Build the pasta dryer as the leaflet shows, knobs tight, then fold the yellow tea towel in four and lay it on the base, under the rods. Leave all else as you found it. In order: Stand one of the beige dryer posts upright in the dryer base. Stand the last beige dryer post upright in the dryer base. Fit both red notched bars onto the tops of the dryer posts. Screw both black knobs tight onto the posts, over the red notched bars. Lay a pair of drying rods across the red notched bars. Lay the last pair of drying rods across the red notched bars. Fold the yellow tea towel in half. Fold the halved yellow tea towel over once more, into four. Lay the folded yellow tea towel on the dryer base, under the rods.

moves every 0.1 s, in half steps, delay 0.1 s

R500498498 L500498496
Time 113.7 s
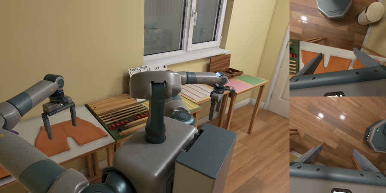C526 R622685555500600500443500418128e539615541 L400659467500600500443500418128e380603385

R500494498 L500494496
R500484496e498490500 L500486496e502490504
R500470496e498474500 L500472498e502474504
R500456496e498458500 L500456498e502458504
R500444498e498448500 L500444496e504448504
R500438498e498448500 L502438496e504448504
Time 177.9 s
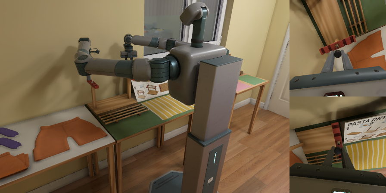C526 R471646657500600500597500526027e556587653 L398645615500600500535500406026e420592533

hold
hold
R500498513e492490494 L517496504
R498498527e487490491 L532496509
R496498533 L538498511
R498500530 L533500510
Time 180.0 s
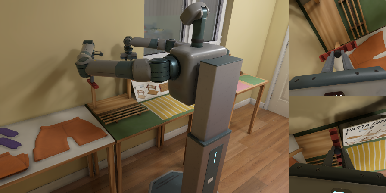C526 R470651663500600500599500514027e555589652 L404650617500600500523500403026e420595534

R503500500500632500500 L503498500500630500500
R501500498500634500500 L503498500500632500500
R504500498499636502500e491506495 L503498500500634500500e502494507
R504500498499636502500 L503498500500634500500
R504500498499636502500 L506498500500634500500
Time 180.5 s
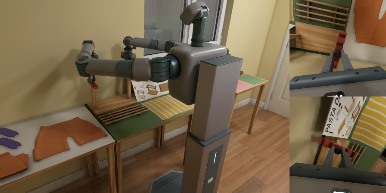C526 R470651663500600500567500426027e554590651 L404650617500600500433500426026e420594534

R503500500500634500500 L504498501500634500500e503494505
R501500498500634500500 L504498501500634500500
R503500500500634500500e492506494 L503498500501634498500
R503500500502634501500 L503498500501634498500
R503500500502634501500 L504498498501634498500
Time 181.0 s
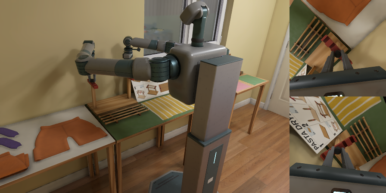C526 R470651663500600500484500401027e554592651 L404650617500600499400500506026e420592534

R503500500502634501500 L506498500501634498500e502494504
R503500500500634500500 L506498500501634498500
R503500500500634500500e495506493 L506498500501634498500
R503500500500634500500 L504498498500634500500
R503500500502634501500 L503498500500634500500e502494510
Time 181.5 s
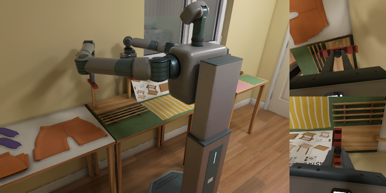C526 R470651663500600500405500469027e554593651 L404650617500600500459500591026e420591534

R503500500500634500500 L503498500498634499500
R503500500500634500500 L503498500498634499500
R503500500500634500500e491508492 L504498498500634500500
R504500498502634501500 L504498498500634500500
R504500498502634501500 L504498498501634498500
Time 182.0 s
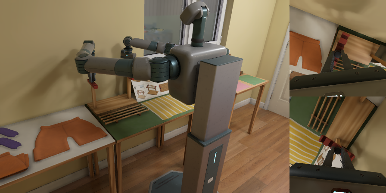C526 R470651663500600499422500563027e554595650 L404651617500600500554500584026e420590534

R504500498500628500500 L503498500498626499500
R503500500500590500500 L503498500498590499500e505498510
R503500500500548500500
L504498498500516500500
hold
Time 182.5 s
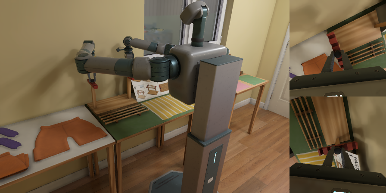C526 R470651663500600500480500598027e553597650 L404651617500600500595500530026e420589534

hold
hold
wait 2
R504500498500454500510 L503498500500454500510
R504500498502406501509 L503498500500408500509
R503498500502372501500e499486502 L503498500500372500500e505504510
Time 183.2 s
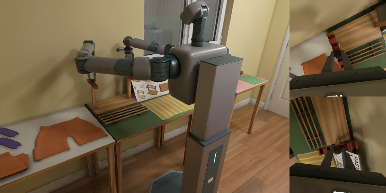C526 R470651663500600500476500597037e553597650 L404651617500600500594500535028e419589533

R503496500502362501500 L504498498500362500500
R504496498500360500500 L504496498500360500500
R504496498500360500500 L504496498500360500500e504506511
R504498498500360500500 L503498500500360500500
R503498500500360500500e495488496 L503498500500360500500
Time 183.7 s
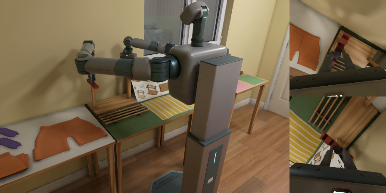C526 R470651663500600500406500533036e554595651 L404651617500600500523500597035e420590533

R504498498500360500500 L504498498499358502500
R504498498500360500500 L504498498499358502500e504502514
R504498498502360501500 L504498498500360500500
R504498498502360501500e496486499 L503498500500360500500
R504498501502360501500 L503496500500360500500
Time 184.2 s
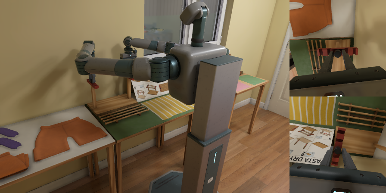C526 R470651663500600500417499444036e555593651 L404651617500600500434500576035e420591534

R503496500501360498500 L504498498500360500500
R503498500501360498500 L504498498500360500500e504506508
R504498498500360500500 L504498498500360500500
R504498498500360500500 L503496500499358502500
R506498500502358501500 L503496500499358502500
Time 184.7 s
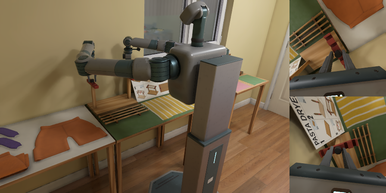C526 R470651663500600500517500401036e554591651 L404651617500600500404500472035e420593533

R504498498502358501500e495492496 L504498501500360500500e502502513
R503498500502360501500 L504498498500360500500
R504498498500360500500 L503498497500360500500
R504498498500360500500 L503496497500360500500
R504498498500360500500 L504498498500360500500
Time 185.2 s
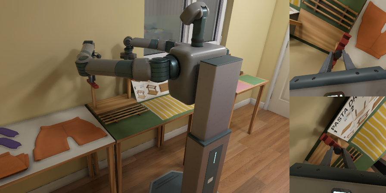C526 R470651663500600500594500465036e555590652 L404651617500600500476500403035e420594534

R503498500500360500500e492494494 L504498501500360500500
R503498500502360501500 L503496500499360502500
R503496500502360501500 L503496500499358502500e505502510
R504496498502360501500 L504498498500358500500
R504498498500368500500 L504498498502366501500
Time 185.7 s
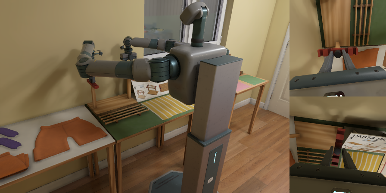C526 R470651663500600500578500563036e555589652 L404651617500600499572499430035e420596535

R504498498500406500500 L504498498502406501500
R504498498500450500500
L503496500500484500500
hold
R503498500
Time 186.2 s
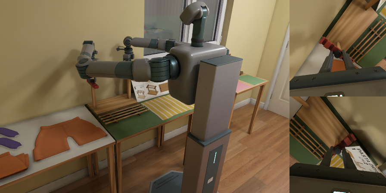C526 R470651663500600500526500597036e555589652 L404651617500600500599500486035e420597534

hold
hold
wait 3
L504496498
hold
hold
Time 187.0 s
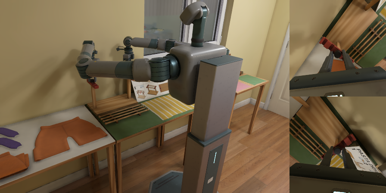C526 R470651663500600500526500597036e555589652 L404651617500600500599500486035e420597535

R504498498500546500464e494494495 L504498498500546500464
R504498498500592500500 L504498498500592500500
R504498498500628500500 L504498498500628500500
R504498498499638502500 L504498498500638500500e502492507
R504498498499640502500 L503498500500640500500
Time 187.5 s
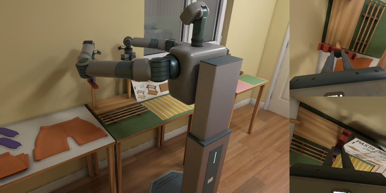C526 R470651663500600500570500571027e555588652 L404651617500600500579500439026e420596534

R504498498500640500500 L503498500500642500500
R503498500500640500500e495504493 L503498500500642500500e502488507
R503498500500640500500 L504498498501642498500
R503498500499640502500 L504498498501640498500
R503498500499640502500 L504498498501640498500
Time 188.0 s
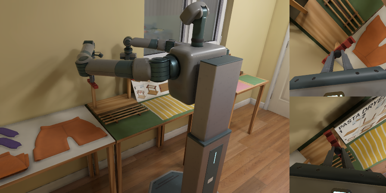C526 R470651663500600500597500475027e555589652 L404651617500600499486499401026e420594534

R504498498499640502500e493506496 L504498501501640498500
R504498498500640500500 L504498501501640498500
R504498498502640501500 L506498500501640498500e501490508
R503498500500642500500 L506498500501640498500
R503498500500642500500 L506498500500642497500
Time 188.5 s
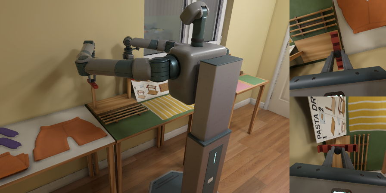C526 R470651663500600500528500404027e555591651 L404651617499600499408499461026e420593534

R503498500502640501500e494506495 L506498500500642497500
R503498500502640501500 L506498500500642497500
R503498500502640501500 L506498500500640497500
R503498500502642501500 L504498498500640497500e502492510
R503498500502640501500 L504498498500640497500
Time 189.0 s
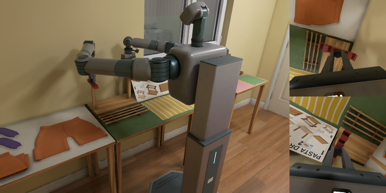C526 R470651663500600500439500421027e554592651 L404651617499600500415499552026e420592533

R504498498500640500500e492506494 L504498498498640499500
R504498498500640500500 L504498498498640499500
R504498498500640500500 L504498498498640499500
R504498498500640500500 L504498498498642499500
R503498500500640500500e494508492 L504498498498642499500
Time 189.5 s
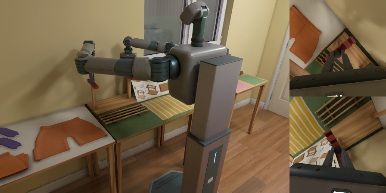C526 R470651663500600500403500523027e554594651 L404651617500600500512500599026e419590533

R503498500500640500500 L504498498498642499500
R504498498500640500500 L504498498500640500500e502494507
R504498498500634500500 L504498498500632500500
R504498498502594501500 L504498498500594500500
R504498498502550501500 L504498498498550499500
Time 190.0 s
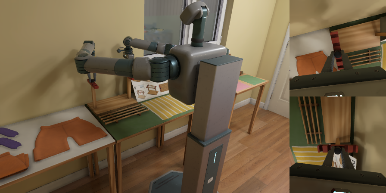C526 R470651663500600500468500595027e554597650 L404651617500600500591500542026e419589533

hold
hold
hold
hold
R503498500500454500510 L504498498500454500510
R503498500500408500509 L504498498500408500509
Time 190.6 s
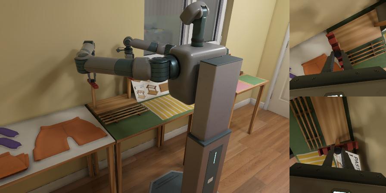C526 R470651663500600500481500598027e554598650 L404651617500600500596500530026e419589533

R503498500500372500500e496484499 L503498500500372500500e507504511
R503496500502362501500 L503496500500362500500
R504496501502360501500 L503496500500360500500
R504498498500360500500 L504496498500360500500
R504498498500360500500 L504496498500360500500e503504505
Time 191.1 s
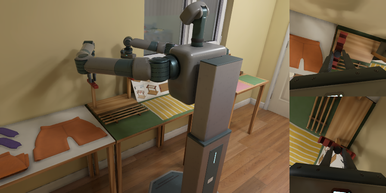C526 R470651663500600500414499552036e554595651 L404651617500600500542500591035e419590533

R503498497500360500500 L503498500499360502500
R504498498500360500500 L503498500499360502500
R504498498500360500500e493488496 L503498500499360502500
R504498501500360500500 L504498498500358500500e503504505
R503496500500360500500 L504496498500358500500
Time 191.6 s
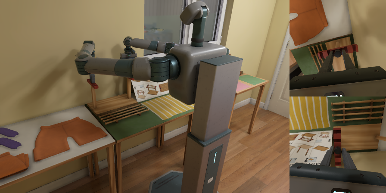C526 R470651663500600500412500453036e555594651 L404651617500600500443500582035e420591534

R504496498502360501500 L504496498500360500500
R504498498502360501500 L504498498500360500500
R504498498502360501500 L503498500500360500500e504508511
R503498500500360500500 L503496500499360502500
R504498498501360498500e494488495 L503496500499360502500
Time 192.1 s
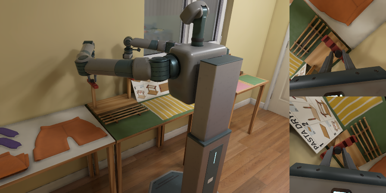C526 R470651663499600500496500400036e555592652 L404651617500600500400500492035e420593533

R504498498503360500500 L504496498499360502500e504502511
R504498498502360501500 L504498498500360500500
R503496500500360500500 L504496498500360500500
R504498498500360500500 L503498500500358500500
R504498498500360500500 L503498500500358500500
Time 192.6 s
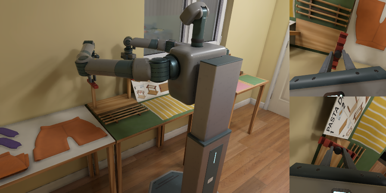C526 R470651663500600500584500446036e555590652 L404651617500600500456500410035e420593534

R504498498500360500500 L503498500500360500500e505510507
R504498501500360500500 L504498498499360502500
R503498500502360501500e493492496 L504496498499360502500
R504498498502360501500 L504498498499360502500e505506507
R504496498502360501500 L504498498502360501500
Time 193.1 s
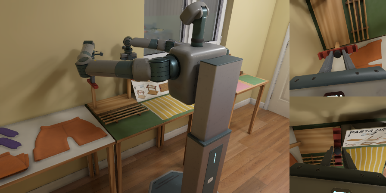C526 R470651663500600500589500546036e555589652 L404651617500600499556499417035e420595534

R504496498500366500500 L503496500502368501500
R504498498500406500500 L503498500500406500500
R503500500500450500500 L503498500500450500500
hold
R503498500
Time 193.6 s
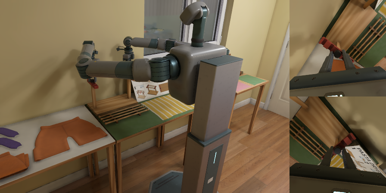C526 R470651663500600500527500596036e555588652 L404651617501600500599499484035e420597535

hold
hold
hold
R504498498500546500464 L504496498500546500464
R504498498499592502500 L503496500500592500500
R504498498499628502500e494504495 L503496500500628500500e502490507
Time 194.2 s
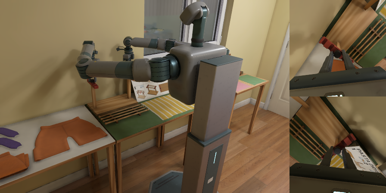C526 R470651663500600500531500595027e555588652 L404651617500600500598500480027e420597534

R504498498499638502500 L503496500500638500500
R504498498499640502500 L504496498500640500500
R503498500499640502500 L504496498501640498500e500488506
R503498500499640502500e494506495 L504496498501640498500
R503498500499640502500 L504496498501640498500
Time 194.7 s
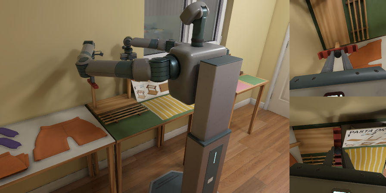C526 R470651663500600500596500527027e555589652 L404651617500600499538499407026e420595534

R503498497499640502500 L503496500501642498500
R503498497500640503500e493508496 L504496501501642498500
R501498498502640501500 L504496501501642498500
R503498500500642503500 L506496500501640498500
R503498500500642503500e494504498 L506496500501640498500
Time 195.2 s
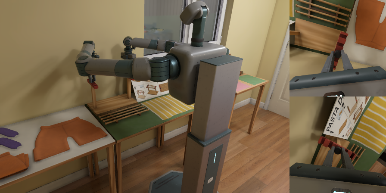C526 R470651663500600500572500431027e555590651 L404651617500600499439499421026e420593534

R503498500502640501500 L506496500501640498500e502498504
R503498500502640501500 L506496500501640498500
R504498501502640501500 L504496498500640497500
R504498501502640501500 L504496498500640497500e502494510
R504498501502640501500 L506496500500642497500
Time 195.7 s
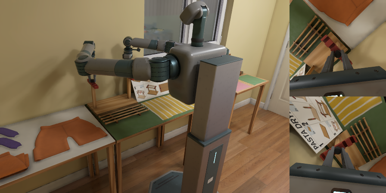C526 R470651663500600500476500403027e555591651 L404651617499600500401499513026e420592533

R504498501500640500500 L506496500500642497500
R504498498500642500500e492508494 L506496500500640497500e504492511
R504498498500642500500 L504496498500640497500
R504498498500640500500 L504496498498640499500
R504498498500640500500 L504496498500640500500
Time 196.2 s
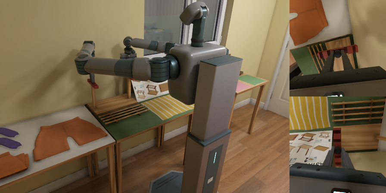C526 R470651663500600500404500472027e555593651 L404651617500600500461500592026e419591533

R504498498500640500500e491508492 L504496498500640500500
R504498498500640500500 L504496498500642500500
R504498498500640500500 L504496498500642500500
R504498498500640500500 L504496498500642500500e502492510
R504498498500634500500e489510491 L503496500500632500500
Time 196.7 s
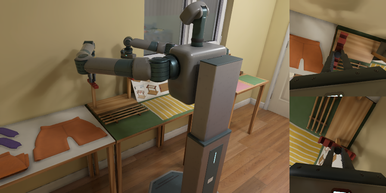C526 R470651663500600500427500568027e554596651 L404651617500600500560500580026e419590533

R504498498500594500500 L503496500498594499500
R503498500500550500500
L504496498500516500500
L504496498501504498500
R504498498
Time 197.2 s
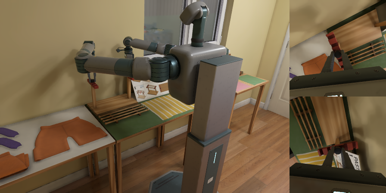C526 R470651663500600500481500598027e554597650 L404651617500600499595500530026e419589533

hold
hold
L506496500500500500500
hold
R504498498500476500510 L506496500500476500510
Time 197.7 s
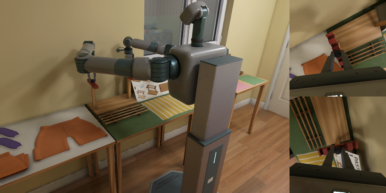C526 R470651663500600500481500598027e554597650 L404651617500600500596500529026e419589533

R504498498500432500509 L504496498500430500509
R503498500502390501500e497486500 L504496498500390500500
R503498500502368501500 L504498498500368500500
R503498500500362500500 L503498500500362500500
R504498498500360500500 L503498500500360500500e504504511
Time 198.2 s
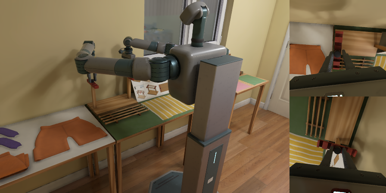C526 R470651663500600501427499569036e554596651 L404651617500600500560500580035e419590533

R504498498500360500500 L503498500500360500500
R504498498500360500500e497490497 L504498498500360500500
R504496498500360500500 L504496498500360500500
R504496498500360500500 L504496498499358502500
R504498498500360500500 L503498497499358502500
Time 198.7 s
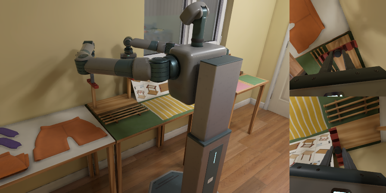C526 R470651663499600500404500472036e555594651 L404651617501600500462500592035e419591533

R504498498500360500500e493488496 L503498500499360502500e505506510
R503498500500360500500 L503498500500360500500
R503498500502360501500 L503496500500360500500
R504498498502360501500 L504498498500360500500e504506508
R504498498502360501500 L504498498499360502500
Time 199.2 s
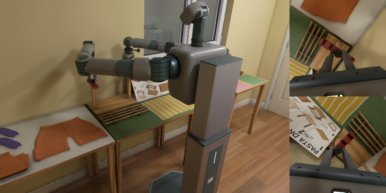C526 R470652663499600500476500403036e555592651 L404651617500600500401500513035e420592533

R504496501500360500500 L503496500499360502500
R504498501500360500500e491490495 L503496500500358500500e504504511
R503498500502358501500 L503498500500358500500
R504498498502358501500 L504498498500360500500
R504498498502360501500 L504496498500360500500
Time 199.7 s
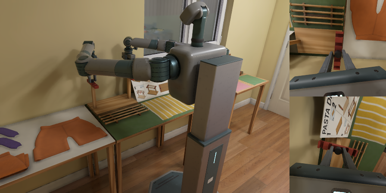C526 R470652663499600500572500430036e555590652 L404651617500600500439500421035e420593534

R504498498501360498500 L504496498500360500500
R504498498500360500500e492492494 L504498498500360500500e504508511
R504498498500360500500 L503498500499360502500
R504496498502360501500 L503498500499360502500
R503496500502360501500 L503496500500358500500e504504511
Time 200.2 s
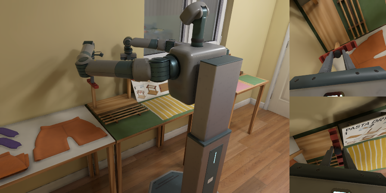C526 R470652663500600500596500526036e555589652 L404651617500600500537500407035e420595534

R503498500502360501500 L504498498500358500500
R503498500500360500500 L503496497500360500500
R504498498500384500500e494498495 L504498498499384502500
R504498498500428500500 L504498498500430500500
L503498500502470501500
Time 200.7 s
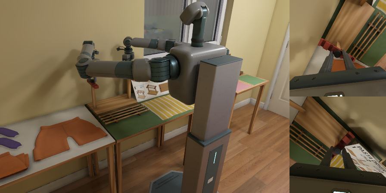C526 R470652663500600500533500595036e555589652 L404651617501600499598499479035e420596534

L503496500502492501500
L503496500
hold
R503498500500508500464 L503498500500508500464
R503498500500546500500 L504498498500546500500
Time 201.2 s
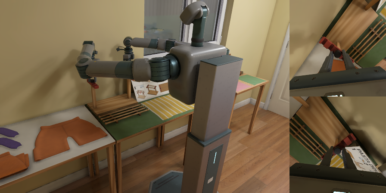C526 R470652663500600500526500597036e555588652 L404651617500600500599500486035e420597534

R504498498500592500500 L504498498500592500500
R504498498499624502500e497502497 L504498498500624500500
R504498498499636502500 L503498500500638500500e502490507
R503498500499640502500 L503498500500640500500
R503498500500640500500 L503498500500640500500
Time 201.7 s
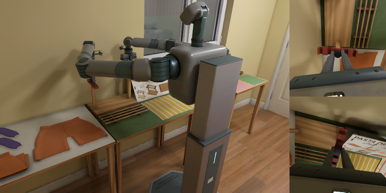C526 R470652663500600500583500555027e555588652 L404651617500600500564500423026e420596534

R501498498500640500500 L504498498500640500500
R503498497500640500500 L504498498501640498500e500490506
R504498498502640501500 L504498498501642498500
R504498498502640501500e500504497 L504498501501642498500
R503498500500642503500 L504498501501642498500
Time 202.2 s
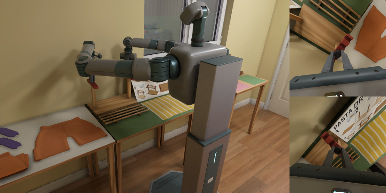C526 R470652663500600500590500456027e554590651 L404651617500600500466500406026e420594534

R503498500500642503500 L506498500501640498500
R503498500500642500500 L506498500501640498500
R503498500502640501500e494506495 L506498500501640498500e501492508
R503498500502640501500 L506498500500640497500
R504498501502640501500 L506498500500640497500
